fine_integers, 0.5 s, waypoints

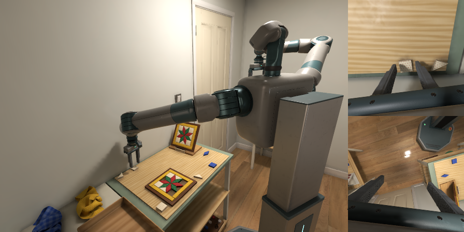R 490 -409 532, 0 0 -100, 0 100 0, 128. L 622 577 64, 8 4 -100, -52 85 -1, 55. Base. Camera -470 687 763, 88 -36 -32, -39 -92 -6
48972,-40885,53155,-13,-31402,13,12800,62169,57717,6364,-8238,29406,212,5493,0,0,0

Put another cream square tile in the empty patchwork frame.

48899,-40904,53173,-9,-31409,-1,12800,63647,58253,4545,-8321,29187,345,5493,14,8,0
